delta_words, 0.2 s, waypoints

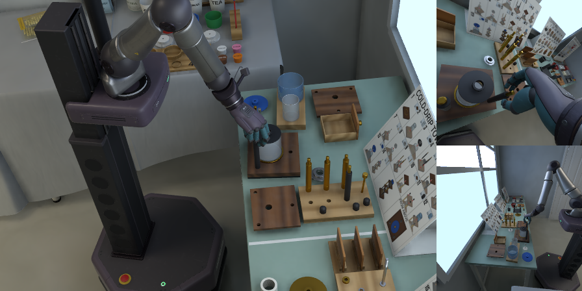R -20 1333 1307, -1 100 -1, 80 0 -59, 26, tips 15 26 125, 24 68 125, 6 68 125, -10 41 66, -21 39 60. Base. Camera 1490, -7 72 69, 99 10 0

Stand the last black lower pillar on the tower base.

R right 26 up 57 near 14 open 1t500500500i500500500m500500500r500500500l500500500 B501500500
